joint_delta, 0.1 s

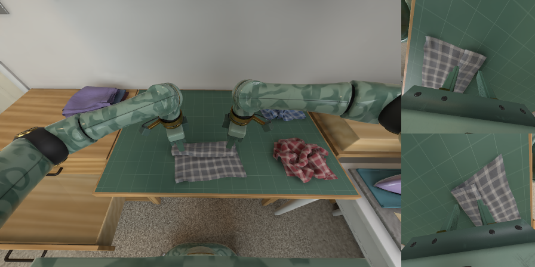R joints 94 32 -100 100 109 -87 19, 485 -109 871, 3 8 -100, -97 23 -1, 42. L joints 71 25 -72 101 104 -115 33, 475 77 869, 3 -8 -100, 96 27 1, 42. Torso joints 294. Base. Head 0 52. Camera 160 1 1323, 62 0 -78, 0 -100 0

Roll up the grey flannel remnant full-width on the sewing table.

R500534504522514517542500 L497526502536509523585500 B500500500 E500500
